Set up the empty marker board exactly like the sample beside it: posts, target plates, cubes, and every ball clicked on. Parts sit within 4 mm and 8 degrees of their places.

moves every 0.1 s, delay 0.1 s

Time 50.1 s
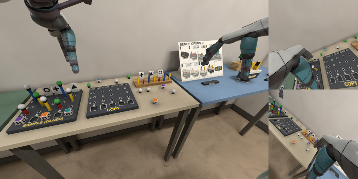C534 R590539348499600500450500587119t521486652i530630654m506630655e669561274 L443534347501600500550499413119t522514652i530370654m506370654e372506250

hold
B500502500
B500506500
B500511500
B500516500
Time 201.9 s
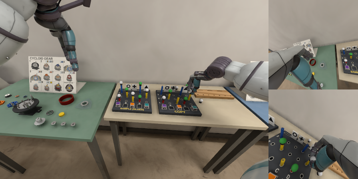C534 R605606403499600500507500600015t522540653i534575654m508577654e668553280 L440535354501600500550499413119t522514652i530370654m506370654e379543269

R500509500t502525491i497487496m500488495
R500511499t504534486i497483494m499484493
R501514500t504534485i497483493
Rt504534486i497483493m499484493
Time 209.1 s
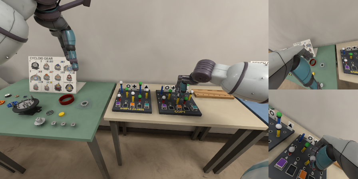C534 R579606392499600500507500600015t521541653i534577654m509576654e665550288 L440535354501600500550500413119t522514652i530370654m506370654e379543269

R501513500t503531488i498486495m499485494
R501513500t504534486i497484494m499484493
R501512500t503528490i498488496m499487495
R501507501t501509497i499496499m500495498
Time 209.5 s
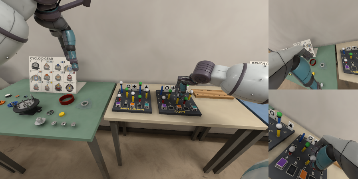C534 R579607392499600501507499600013t521542653i534577654m508575654e665550289 L440535354501600500550500413119t522514652i530370654m506370654e379543269

R501501501t500499500i500500501m501500500e500495501
R501500501t500499500i500501500m501501500e500497500
Rt500499500m500501500e501499499
Ri500501499m500501500
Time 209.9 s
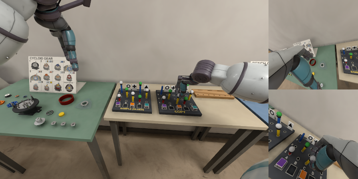C534 R579607392499600500507500600018t521539653i534579654m509577654e665550288 L440535354501600500550499413119t522514652i530370654m506370654e379543269

Rt500498500i500503500m500503500
Rt500494500i500506500m500506500
Ri499505500m500506500
Ri499502500m500503500
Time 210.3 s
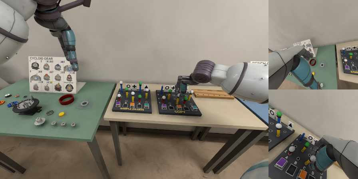C534 R579607392499600500507500600028t521534653i534584654m509582654e665549288 L440535354501600500550499413119t522514652i530370654m506370654e379543269

R500497500t500499500i500499500
R500487500i500498500
R502477503500501500500
R509472513500506501500
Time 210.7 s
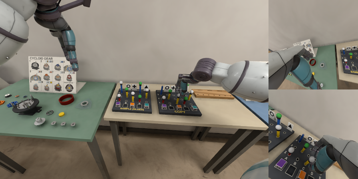C534 R580601392499600500508500600029t521533653i534583654m509583654e665550288 L440535354501600500550499413119t522514652i530370654m506370654e379543269

R518475524500512502500
R524485533500516503500
R527497537501517503500
R528504538502518503500
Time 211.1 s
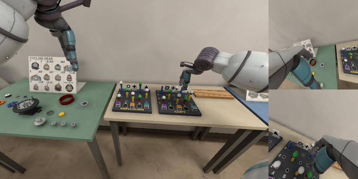C534 R591595407494600501532501595029t521533653i534583654m509583654e662548293 L440535354501600500550499413119t522514652i530370654m506370654e379543268

R528506538502518503500
R528508538502518502500
R527509538502518502500
R527510538503519502500
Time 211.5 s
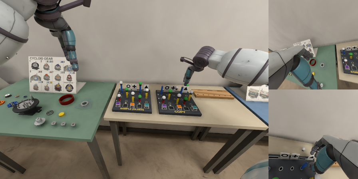C534 R603598424490599505556501583029t521533653i534583654m509583654e658544301 L440535354501600500550500413119t522514652i530370654m506370654e379543269

R528510539503519502500
R528511538503518502500
R528512538504518502500
R527514538504519501500e480493525 Le500501500
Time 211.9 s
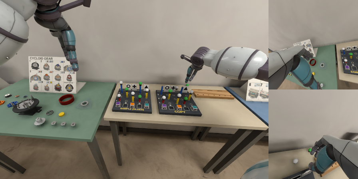C534 R613602438488599511575501567029t521533653i534583654m509583654e651539311 L440535354501600500550500413119t522514652i530370654m506370654e379543269

R527518537504518501500
R525525534503517501500
R521527530503515500500
R513527518503509499500
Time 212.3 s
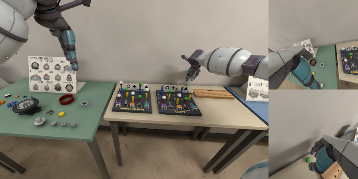C534 R625612454490598518589501545029t521533653i534583654m509583654e641537322 L440535353501600500550500413119t522514652i530370654m506370654e379543269

R505523507502504499500
R501513501
hold
hold
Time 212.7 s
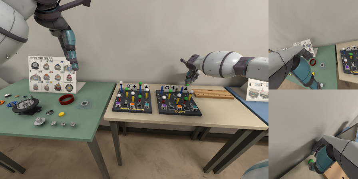C534 R626617455491598519590500543029t521533653i534583654m509583654e639538325 L440535353501600500550499413119t522514652i530370654m506370654e379543269

hold
R501509500
R501517500t500502500m500499500
R500519500t500505500i500496500m500495500
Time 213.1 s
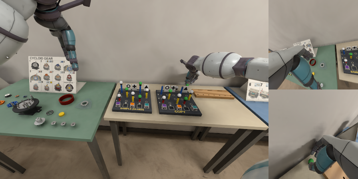C534 R626620455491598519590500543029t521534653i534583654m509583654e638538326 L440535353501600500550499413119t522514652i530370654m506370654e379543269

R500515500
R500509500t500504500i500496500m500495500
Rt500504500i500496500m500495500
Rt500504500i500496500m500495500
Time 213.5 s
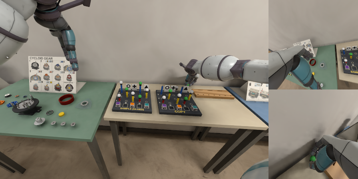C534 R626624455491598519590500543019t521538653i534578654m509577655e637539326 L440535353501600500550499413119t522514652i530370654m506370654e379543269

Rt500501500i500501500m501500500
Rt501505499i499500500m500499499
R500499499t501510497i499497499m500497498
R498489497500498500500t501512496i499495498m500494497
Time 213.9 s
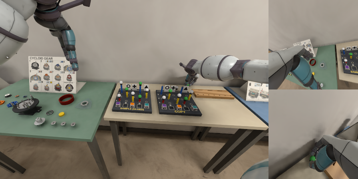C534 R626624455491598519590500543017t522540653i533578655m509577655e637539326 L440535353501600500550499413119t522514652i530370654m506370654e379543269

R494478492500495500500
R487471482500490500500i499494499m500493498
R479470472500485500500
R476472468500482501500
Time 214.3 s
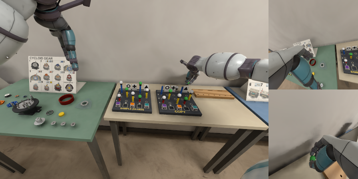C534 R620613448489598518583499555016t522540653i533577655m509576655e646539317 L440535353501600500550499413119t522514652i530370654m506370654e379543269

R474475467500480501500t500511497
R474477467499480501500
R474478467499480500500
R474478467499480501500
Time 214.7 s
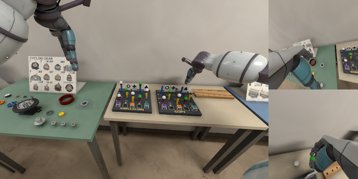C534 R607602432484598514561499579016t521540653i533577655m509576655e656543304 L440535353501600500550499413119t522514652i530370654m506370654e379543269

R474478467499481501500e515508476
R474481467499481501500e513507478
R476486470499482501500e510505482
R483497478499487501500
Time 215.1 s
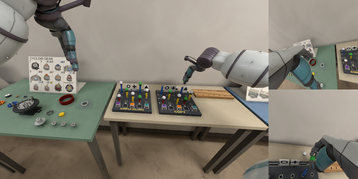C534 R597595420481598509541499591016t521540653i533577655m509576655e662547294 L440535354501600500550499413119t522514652i530370654m506370654e379543269

R489505487499492501500
R495507494499496501500
hold
hold
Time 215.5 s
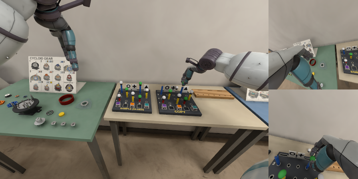C534 R594596416480598507534500594016t521540653i533577655m509576655e663548292 L440535353501600500550499413119t522514652i530370654m506370654e379543269

hold
R500501500
R500504501
R501506501501500500500
R501506500
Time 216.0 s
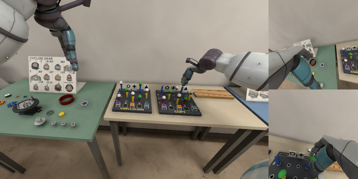C534 R595598416480598508534500594016t521540653i533577655m509576655e663548292 L440535353501600500550499413119t522514652i530370654m506370654e379543269

R500505500
R500504500
R500503500
hold
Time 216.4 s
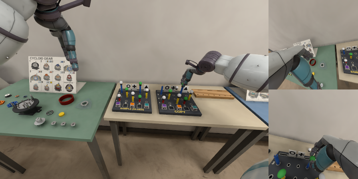C534 R595600416480598508534499594016t521540653i533577655m509576655e663548291 L440535354501600500550499413119t522514652i530370654m506370654e379543269

hold
R500505500t501515496i500493497m499492496
R500509500t502526492i499487496m499487494
R500511500t504535486i498483494m498483492
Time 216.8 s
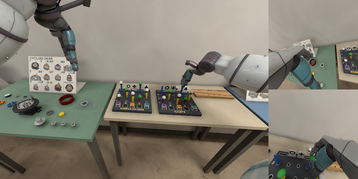C534 R595600416480598508534499594015t522540653i534576654m509575654e663548292 L440535354501600500550499413119t522514652i530370654m506370654e379543269

R501513500
R501514501
Rt502525491i497487496m500489495
R501507500t500508498i499495499m501497499
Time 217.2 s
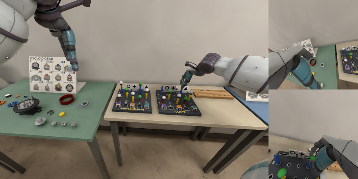C534 R594601417480597509534498594012t523543652i535577654m507573653e663548292 L440535354501600500550500413119t522514652i530370654m506370654e379543269

R502502500t500499500i500499500m501501500
R501501501t499499500i499500500m500501500
Rt499499500m500501500
Ri499501500m500502500
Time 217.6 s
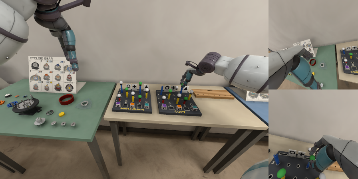C534 R595600416480598508534499594017t522540653i535579655m508574654e663548291 L440535353501600500550499413119t522514652i530370654m506370654e379543269

Rt500498500i500502499m500504500
Rt500495500i500505499m500507500
Rt499494500i499505499m501508500
Ri499502500m501504501
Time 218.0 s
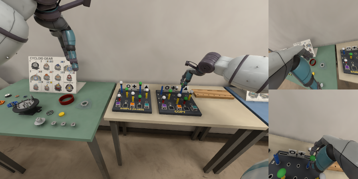C534 R595601416480598508534499594027t522535653i535583654m508581654e663548291 L440535353501600500550499413119t522514652i530370654m506370654e379543269

R500499500i499499501
R500490500
R500479501
R501473511499497498500
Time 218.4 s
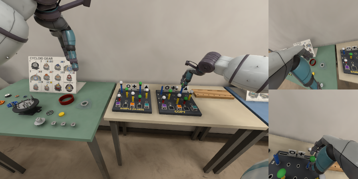C534 R595598416480598508534499594029t521533653i534583655m509583655e663548291 L440535353501600500550499413119t522514652i530370654m506370654e379543269

R502474524498494495500
R502491537498491493500
R502512546498489491500
R503528546498488491500
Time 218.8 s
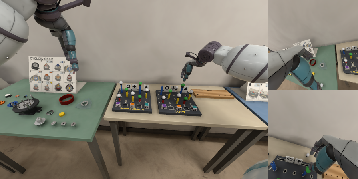C534 R596591428487599504524500597029t521533653i534582655m509583655e656542304 L440535354501600500550500413119t522514652i530370654m506370654e379543269

R503534543499489491500
R503540532500492493500
R502544521500495496500
R502540510501497498500e490503511
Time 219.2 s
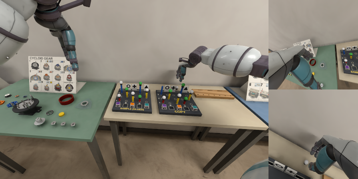C534 R598606444498600499509501600029t521533653i534582655m509583655e647538316 L440535353501600500550499413119t522514652i530370654m506370654e379543268

R501530504e495505505
R501518500e498505500
hold
hold
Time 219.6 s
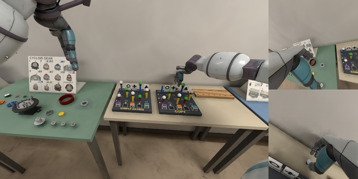C534 R598617446499600500508500600029t521533653i534582655m509583655e646539318 L440535353501600500550499413119t522514652i530370654m506370654e379543269

hold
R500509500
R500517500t500501500i500497500m500498500
R500519499t500504500i500494500m500495500
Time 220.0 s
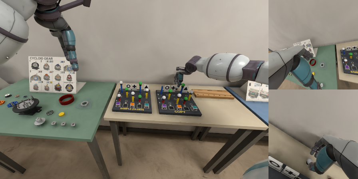C534 R598621446499600500508500600028t521533653i534582655m509582655e645540318 L440535354501600500550499413119t522514652i530370654m506370654e379543269

R500516500i500494500m500495500
R500509500t500504501i500494500m500495500
Rt500503501i500494500m500495500
Rt500499500i500499500m500495500
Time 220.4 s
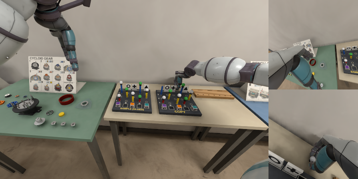C534 R598625446499600500508500600019t521537654i534575655m509577655e645540319 L440535353501600500550499413119t522514652i530370654m506370654e379543269

Rt500504499i499497499m500499499
R500501500t501509497i499496498m500498498
R500499500t501512497i499495498
R499489500t501510498m500497499
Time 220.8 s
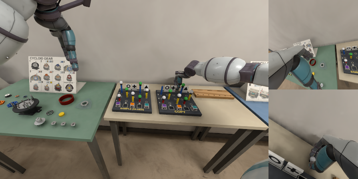C534 R598625446499600500508500600017t521538653i534574655m509575654e645540319 L440535353501600500550499413119t522514652i530370654m506370654e379543269

R497477498
R491466494t501509498
R483460489
R474462483t501510497i499494498m500496498
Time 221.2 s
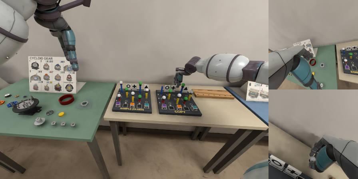C534 R594612443499600501508499600016t521538653i534574655m509576654e647539316 L440535354501600500550499413119t522514652i530370654m506370654e379543269

R467468478t501511497m500495498
R462475476t501512497i499493498
R459480474
R458483473
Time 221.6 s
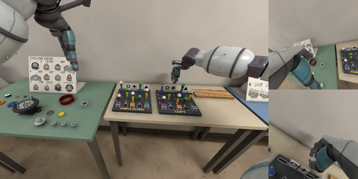C534 R578600433499600501508499600016t521538653i534574655m509575654e648537315 L440535354501600500550499413119t522514652i530370654m506370654e379543269

R458484473e495497506
R459487474e494498509
R461490476
R471500482
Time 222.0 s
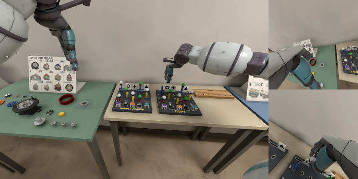C534 R561594422499600501508499600016t521538653i534574655m509575654e646536317 L440535353501600500550499413119t522514652i530370654m506370654e379542269

R484508489
R494508496499500500500
hold
R500501500
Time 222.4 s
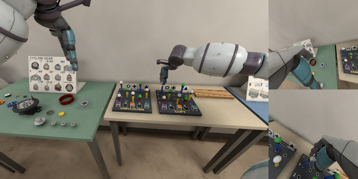C534 R556596419499600500508500600016t521538653i534574655m509575654e644535319 L440535353501600500550499413119t522514652i530370654m506370654e379543269

hold
hold
R500502500
R500505501
R500506501
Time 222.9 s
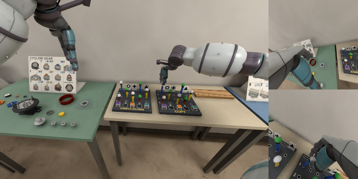C534 R556597419499600500508500600016t521538653i534574655m509575654e644535319 L440535353501600500550499413119t522514652i530370654m506370654e379543269

R499506501
R499505500
R500504500
hold
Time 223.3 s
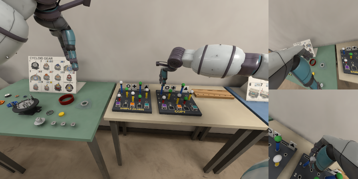C534 R556599419499600500508500600016t521538653i534574655m509575654e644535319 L440535353501600500550499413119t522514652i530370654m506370654e379543269

Rt502512497
hold
hold
R500505500t503516495i498492497m499493497
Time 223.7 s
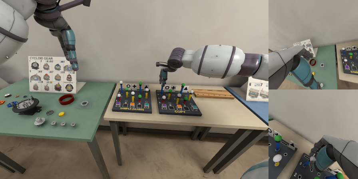C534 R556599419499600500508500600016t521538653i534574655m509575654e644535319 L440535353501600500550499413119t522514652i530370654m506370654e379543269

R500509500t504527491i497486496m499488495
R500511500t505536485i497482493m499483492
R501513500i497481493
R501514500
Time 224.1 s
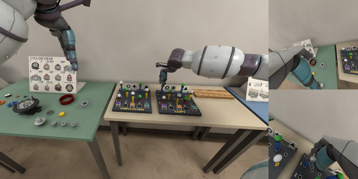C534 R556600420499600501508499600014t522540653i535573655m510575654e644536320 L440535354501600500550500413119t522514652i530370654m506370654e379543269

R501512501t503527491i497486495m498487495
R501507501t501509498i498495499m499495499
R502502501t500499500i499500500m501500500
R501501500i500501500m501500500
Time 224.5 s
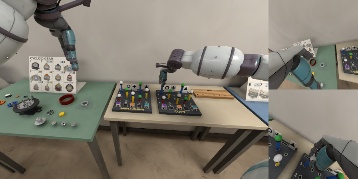C534 R556600420499600500508500600015t521539653i535574655m509575654e644535320 L440535354501600500550500413119t522514652i530370654m506370654e379543269

Rt500500499m500501500
Rt500500499i500501500
Rt500498500i500503500m500503500
Rt500495500i499508499m500506499
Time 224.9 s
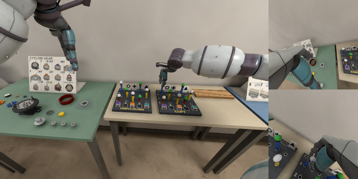C534 R556600419499600500508500600019t521537652i535575655m509577654e644535319 L440535353501600500550499413119t522514652i530370654m506370654e379543269

Rt500495500i499508499m500507499
R500501501t500497501i499505500m500504501
Rt500500501i500501500m500501501
hold
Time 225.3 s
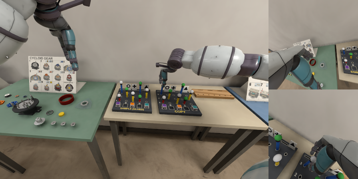C534 R556600420499600500508500600031t521532653i534583655m509583654e644535319 L440535353501600500550499413119t522514652i530370654m506370654e379543269

Ri500499500
Rt500501500
hold
R501495500
R501486500
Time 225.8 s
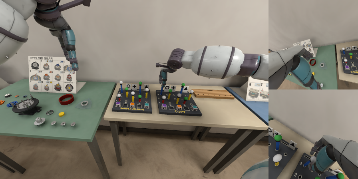C534 R556600419499600500508500600029t521533653i534582655m509583655e644535319 L440535353501600500550499413119t522514652i530370654m506370654e379543269

R500476494t500497500i500504500m500503500
R498469485t500493500i500507500m500506500
R498470474t500490500i500510500m500509500
R497475464t500489500i500510500m500511500
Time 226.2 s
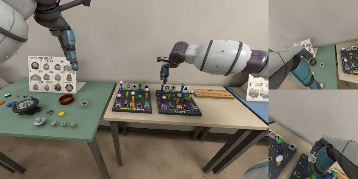C534 R556587411499600501508500600045t521525653i534591655m509591655e647535316 L440535353501600500550499413119t522514652i530370654m506370654e379543269

R497481458t500489500i500510500m500511500
R497483455t500489500i500510500m500511500
R497484456t500489500i500511500m500510500
R497485459t500489500i500511500m500511500
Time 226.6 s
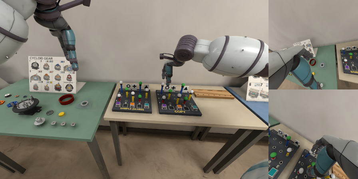C534 R554580395499600501508499600070t521513654i534603655m509603655e653538309 L440535353501600500550499413119t522514652i530370654m506370654e379543269

R497488466t500489500i500511500m500511500
R498492475t500489500i500511500m500511500
R498496484t500489500i500511500m500510500
Rt500489500i500510500m500510500
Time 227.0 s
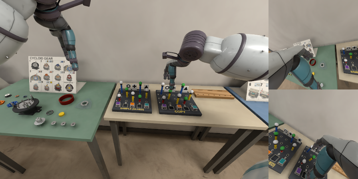C534 R553576383499600501508499600099t521499654i534618655m509617655e655540306 L440535353501600500550499413119t522514652i530370654m506370654e379543269

R500500499t500490499i500510500m500511500
Rt501492498i499507499m500510500
Ri499505499
hold
